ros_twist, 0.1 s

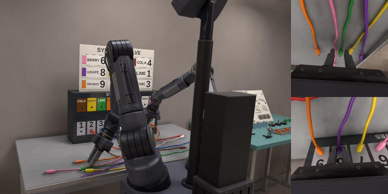R 622 -174 79, 52 0 -85, 0 100 0, 14. L 311 285 31, 0 53 -85, -100 1 0, 26. Base. Camera -673 621 475, 85 -51 -14, -51 -86 5

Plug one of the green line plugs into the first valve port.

right_twist: {linear: {x: -0.035, y: 0.001, z: -0.005}, angular: {x: 0.00, y: 0.00, z: 0.00}}
right_gripper: {position: 0.000}
left_twist: {linear: {x: 0.008, y: -0.002, z: -0.043}, angular: {x: 0.00, y: 0.00, z: 0.00}}
left_gripper: {position: 0.026}
cmd_vel: {linear: {x: 0.000, y: 0.000}, angular: {z: 0.00}}
